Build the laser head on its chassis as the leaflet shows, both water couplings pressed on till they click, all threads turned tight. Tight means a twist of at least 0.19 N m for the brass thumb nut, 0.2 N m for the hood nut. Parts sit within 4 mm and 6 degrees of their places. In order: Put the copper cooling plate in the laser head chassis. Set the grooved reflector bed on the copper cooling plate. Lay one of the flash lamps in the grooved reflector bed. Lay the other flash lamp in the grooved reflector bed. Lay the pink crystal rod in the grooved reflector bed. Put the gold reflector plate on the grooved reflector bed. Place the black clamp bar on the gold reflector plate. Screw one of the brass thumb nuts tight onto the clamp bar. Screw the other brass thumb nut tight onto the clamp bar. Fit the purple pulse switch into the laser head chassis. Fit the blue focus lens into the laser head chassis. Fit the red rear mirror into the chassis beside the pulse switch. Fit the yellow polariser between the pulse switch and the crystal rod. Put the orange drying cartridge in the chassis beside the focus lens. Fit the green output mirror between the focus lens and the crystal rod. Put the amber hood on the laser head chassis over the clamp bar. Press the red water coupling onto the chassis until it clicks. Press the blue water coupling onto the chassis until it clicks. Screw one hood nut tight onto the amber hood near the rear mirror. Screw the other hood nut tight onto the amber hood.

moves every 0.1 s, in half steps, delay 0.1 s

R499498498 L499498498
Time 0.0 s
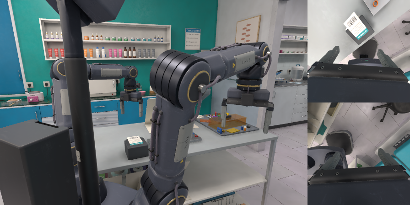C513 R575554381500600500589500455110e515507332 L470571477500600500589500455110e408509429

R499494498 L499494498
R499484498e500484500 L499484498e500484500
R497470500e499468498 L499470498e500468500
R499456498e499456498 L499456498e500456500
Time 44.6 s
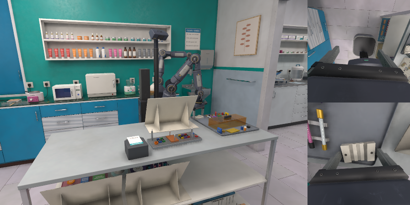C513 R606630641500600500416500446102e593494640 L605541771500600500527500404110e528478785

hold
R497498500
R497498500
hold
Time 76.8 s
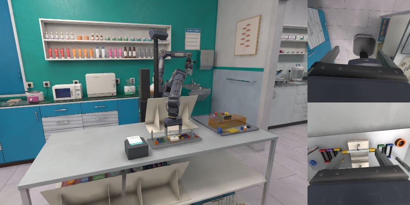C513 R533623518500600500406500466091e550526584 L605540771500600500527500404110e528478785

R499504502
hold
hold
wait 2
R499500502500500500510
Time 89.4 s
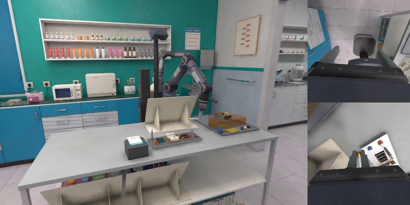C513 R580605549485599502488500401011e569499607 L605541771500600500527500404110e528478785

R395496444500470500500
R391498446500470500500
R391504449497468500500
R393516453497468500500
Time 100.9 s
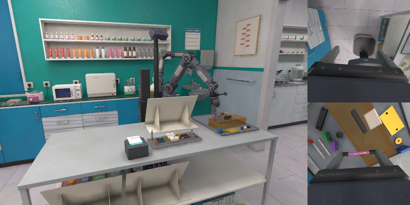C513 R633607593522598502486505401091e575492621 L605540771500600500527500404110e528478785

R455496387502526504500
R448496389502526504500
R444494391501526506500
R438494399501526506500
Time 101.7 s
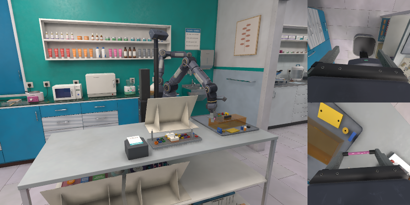C513 R608605546514599498449506414091e572502606 L605540771500600500527500404110e528478785

R405494427501526506500
R399494435502526504500
R393494440502526504500
R389494447502526504500
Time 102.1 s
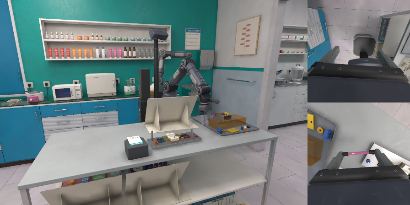C513 R588605532510599498434505425091e567507600 L605540771500600500527500404110e528478785

R383494455501528506500
R382496464501528506500
R383496470501526506500
R382500477504526505500
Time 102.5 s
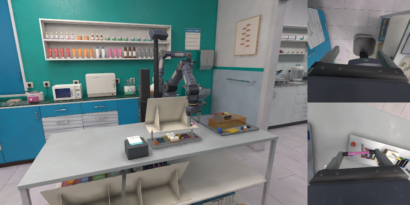C513 R564604524506600497420503440091e561510595 L605540771500600500527500404110e528478785

R379504485504526505500
R383516490502526504500
R388530493501524506500
R410550497501524506500
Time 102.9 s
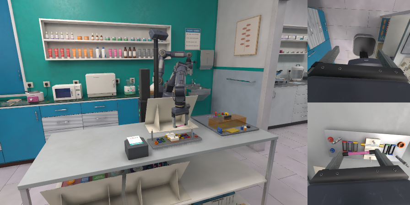C513 R540607521502600499410502456091e553514590 L605540771500600500527500404110e528478785

R437564501501520506500
R469560502500514503500
R489544502502508501500
R498524503
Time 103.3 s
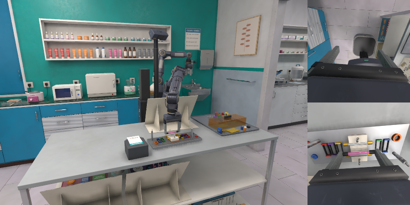C513 R531619521500600500406500466091e550522586 L605540771500600500527500404110e528478785

hold
hold
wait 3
R500498503
hold
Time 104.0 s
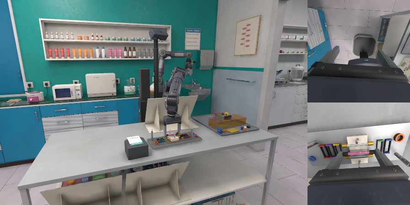C513 R531620521500600500406500466091e550522586 L605540771500600500527500404110e528478785

hold
hold
R499500502
R499502502498498499500
R500504503
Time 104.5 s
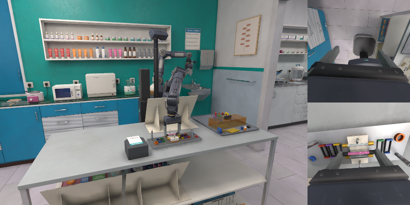C513 R532621521500600500406500466091e550522586 L605540771500600500527500404110e528478785

R500504503
R499504502
R499506502
R499506502
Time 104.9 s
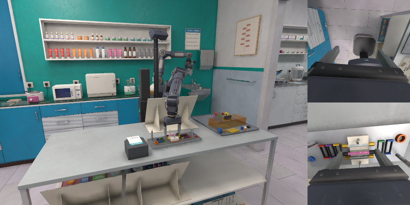C513 R532622521500600500406500465091e550523586 L605540771500600500527500404110e528478785

R499506502
R499506502
R499508502
R499506502
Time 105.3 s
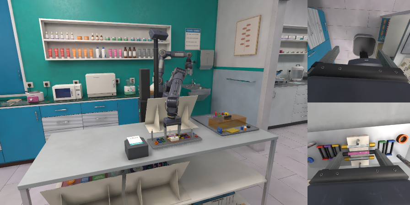C513 R532624521500600500406500465091e550523585 L605540771500600500527500404110e528478785

R499504502
hold
hold
R499500502500500500510
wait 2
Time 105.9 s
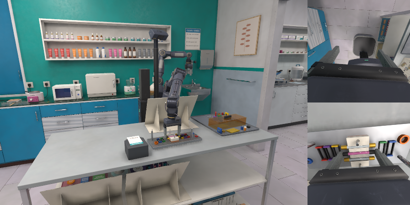C513 R532625521500600499406500465091e550524585 L605540771500600500527500404110e528478785

hold
hold
hold
R500466503
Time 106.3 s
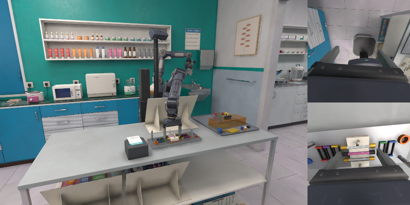C513 R532625521500600499406500465101e550524585 L605540771500600500527500404110e528478785

R509436504500500500505
R538418513500498500500
R566426525500496500500
R592444531500496500500
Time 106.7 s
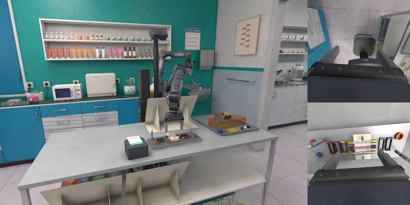C513 R539611523500600499407500464106e554514591 L604540771500600500527500404110e528478785

R602464537500496500500
R611482538
R614490538501496498500
R613498539
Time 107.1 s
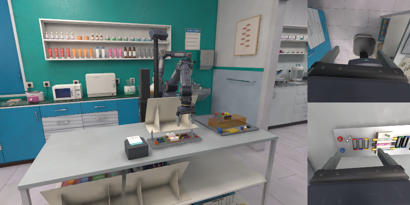C513 R562606531500600499408500462106e564507598 L605540771500600500527500404110e528478785

R609500539500496500500
R613498539500496500500
R611498538500496500500
R613498539
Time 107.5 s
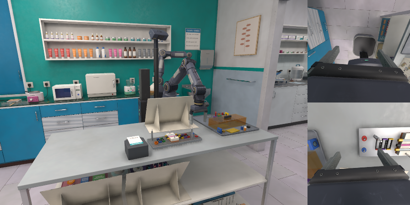C513 R585606538500600499409500459106e572505603 L605540771500600500527500404110e528478785

R611498538501496498500
R611498538501496498500
R613498539500496500500
R611498538500496500500
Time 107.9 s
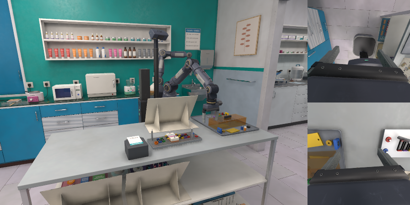C513 R606606545500600500409500457106e579506606 L605540771500600500527500404110e528478785

R610498537
R613502539501496498500
R610506540
R607516537500496500500
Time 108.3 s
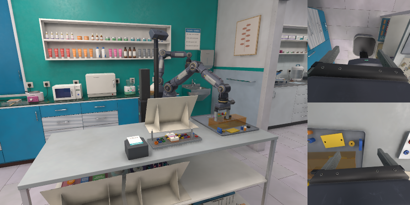C513 R632607554500600500411500455106e591512611 L605541771500600500527500404110e528478785

R605528536500496500500
R586546529
R565560523500498497500
R535562514
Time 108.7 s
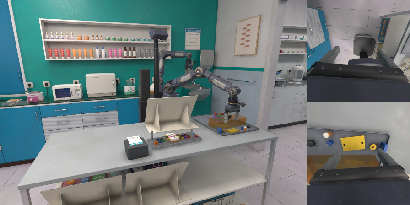C513 R651616560500600500412500453106e601525612 L605541771500600500527500404110e527478785

R512552507498498499500
R500528500
hold
R497498500
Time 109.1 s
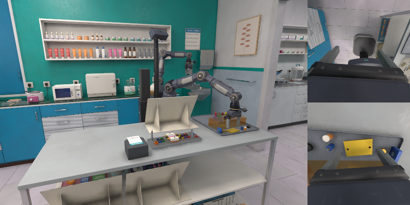C513 R653623561500600500412500452106e603530611 L605540771500600500527500404110e527478785

hold
R497500500501500498496
R498508499
R498520499
R500528500
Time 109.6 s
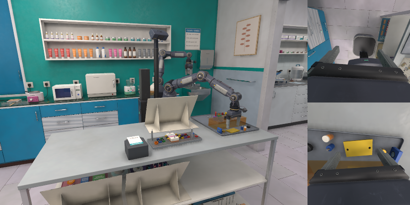C513 R653625560500600500412500452106e603532611 L605540771500600500527500404110e527478785

R499530502
R498528503
R496520502
R497510500
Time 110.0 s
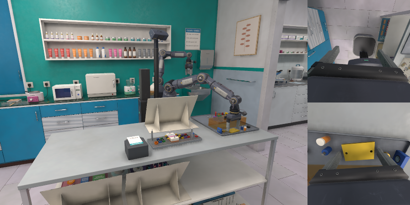C513 R653631560500600500412500452102e604536610 L605540771500600500527500404110e527478785

hold
hold
R499498502500498500484
hold
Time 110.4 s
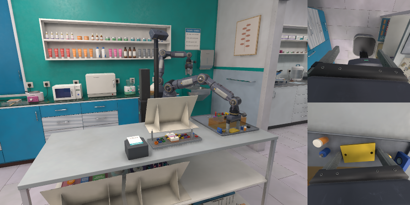C513 R653632560500600500412500452102e604536610 L605540771500600500527500404110e527478785

R499498502500500500500
hold
hold
hold
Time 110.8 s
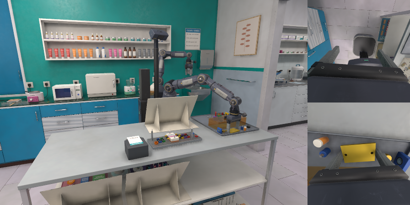C513 R653632560500600500412500452092e604536610 L605540771500600500527500404110e527478785

hold
R497496500500500500493
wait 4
R496496502
hold
hold
R499496502
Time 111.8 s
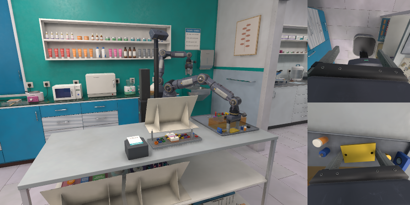C513 R653632560500600500412500452092e604536610 L605540771500600500527500404110e527478785

hold
R499492502
R496472502500504500500
R493444500500510500500
R481416496500522500500
R464402491500532500500
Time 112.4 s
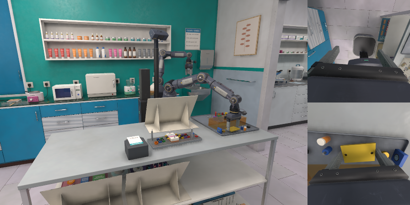C513 R652625560500600500410500456092e603529611 L605541771500600500527500404110e527478785

R440410483500538500500
R420428477500540500500
R403450470500538500500
R395466467500538500500
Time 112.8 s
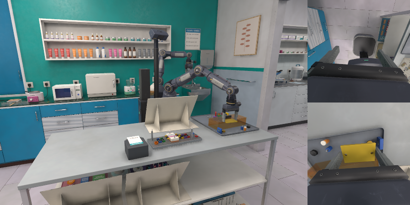C513 R639608556501600500402500482092e594514612 L605541771500600500527500404110e527478785

R389480465500540500500
R388490466500540500500
R391494466500538500500
R389494465500538503500
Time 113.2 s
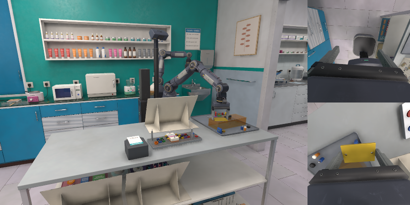C513 R620605550501600500400501507092e587509611 L605540771500600500527500404110e528478785

R388494466500540503500
R390494467500540500500
R388494466500540500500
R389494465500538500500
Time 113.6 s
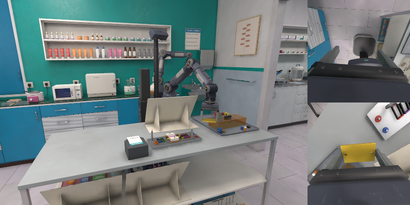C513 R595605541500600500408500538092e579506607 L605541771500600500527500404110e528478785

R389496465500538500500
R391496466500538500500
R386494465499540502500
R390494467499538502500
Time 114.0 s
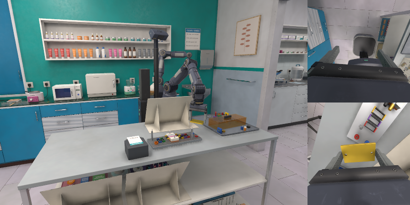C513 R572604534500600500421500562092e572507601 L605540771500600500527500404110e528478785

R390494467500538500500
R388496466498540499500
R388498463498540499500
R395504467500538500500
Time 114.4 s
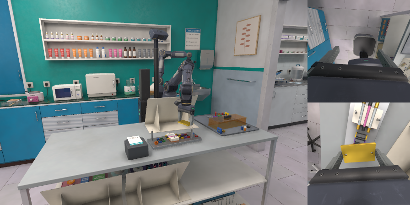C513 R550604527500600500442500581092e565512595 L605540771500600500527500404110e528478785

R408520473500536500500
R430536480499530502500
R458542489499520502500
R484538495499512502500
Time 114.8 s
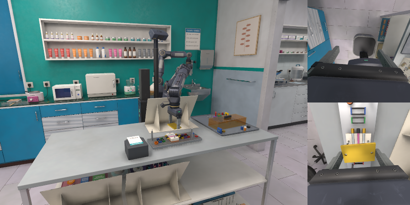C513 R532609521499600500463500593092e558520588 L604540771500600500527500404110e528478785

R497520500
hold
hold
hold
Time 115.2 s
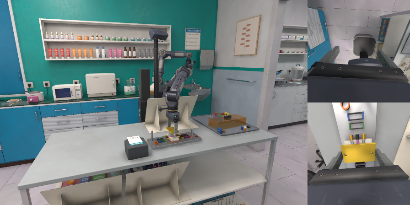C513 R532613521499600500466500594092e558522587 L605540771500600500527500404110e528478785

R502500501500500497500
R502502501501500496500
R500504500
R499504502
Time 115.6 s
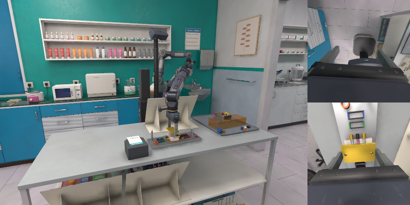C513 R532614521501600500466500594092e558523587 L605540771500600500527500404110e528478785

R499504502
R499504502
R499506502
R499506502
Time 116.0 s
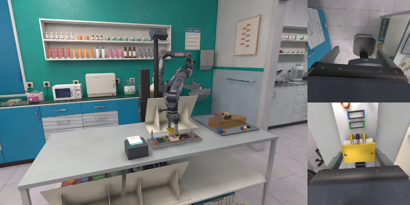C513 R532615521501600500466500594092e558523587 L605540771500600500527500404110e528478785

R499508502
R499508502
R499510502
R499508502
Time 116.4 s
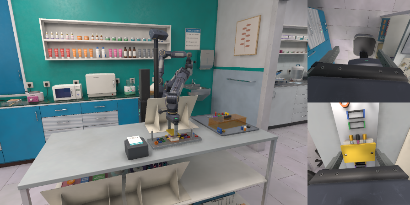C513 R532617521501600500466500594092e558524586 L605540771500600500527500404110e528478785

R499510502
R499510502
R498514503
R499520504
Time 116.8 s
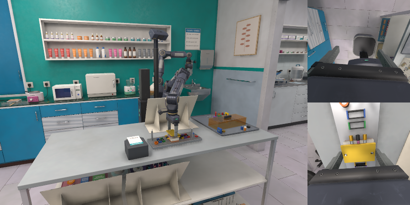C513 R532618521501600500466500594092e558525586 L605541771500600500527500404110e528478785

R500524503
R500528503
R499500502
hold
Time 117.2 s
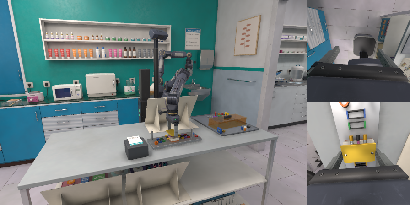C513 R532618521501600500466500594092e558525586 L605541771500600500527500404110e528478785

hold
hold
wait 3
R499498504
R499500504498500499500
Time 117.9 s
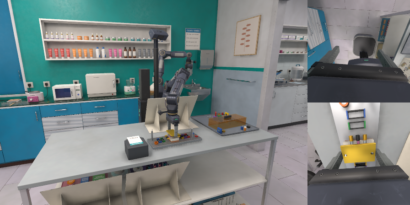C513 R532618521501600500466500594092e558525586 L605540771500600500527500404110e528478785

R498504503
R499508502
R499510502
R499510502
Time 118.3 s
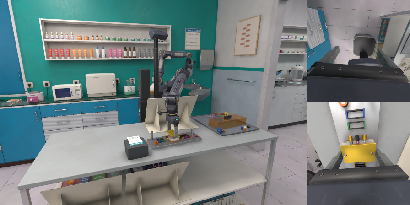C513 R532620521501600500466501594092e558525586 L604540771500600500527500404110e528478785

R499510502
R499508502
R499506502
R499504502
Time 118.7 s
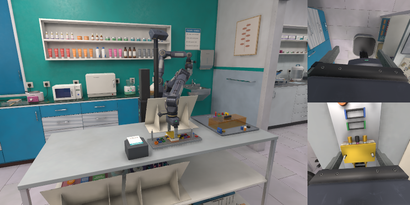C513 R532622521501600500466501594092e557527585 L605540771500600500527500404110e528478785

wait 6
R500500503
hold
hold
R499500502500500500510
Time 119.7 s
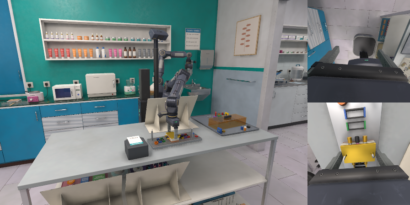C513 R532623521501600500466501594092e558527585 L604540771500600500527500404110e528478785

hold
hold
hold
hold
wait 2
